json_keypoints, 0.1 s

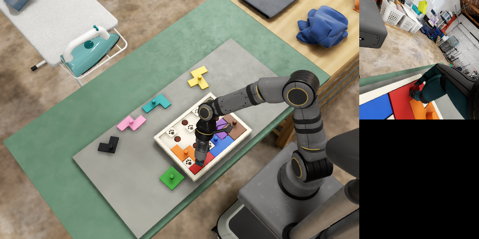R 339 205 61, -1 2 -100, -47 88 2, 5, tips 13 25 104, 14 49 106, 5 38 52. Base. Camera 4 559 1323, 36 -29 -89, -66 -75 -3
{"arm": {"points": [341.0, 202.2, 180.8, 345.4, 193.6, 60.5, 333.6, 215.9, 61.2], "thumb": [13.1, 25.5, 104.3], "index": [13.7, 48.6, 105.6], "middle": [5.3, 38.0, 52.4]}, "base": [0.0, 0.0, 0.000]}

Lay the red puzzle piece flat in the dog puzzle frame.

{"arm": {"points": [341.1, 202.2, 181.0, 344.3, 195.9, 60.8, 335.0, 213.6, 61.3], "thumb": [15.8, 37.5, 100.3], "index": [15.4, 37.0, 101.3], "middle": [5.3, 37.5, 53.0]}, "base": [0.0, -0.1, 0.000]}
